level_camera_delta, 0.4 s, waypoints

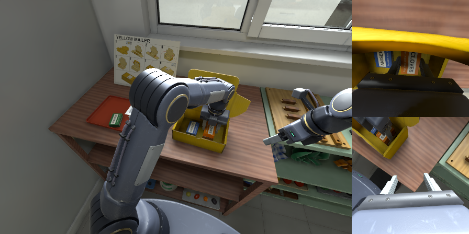R 341 419 285, -15 94 31, 90 0 44, 72. L 160 551 422, -1 100 0, 94 1 -33, 48. Base. Head 18 48. Camera 598, 0 74 67, 100 0 0

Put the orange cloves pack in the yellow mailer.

R500500500 L500505500500500500521 B500500500 E499500
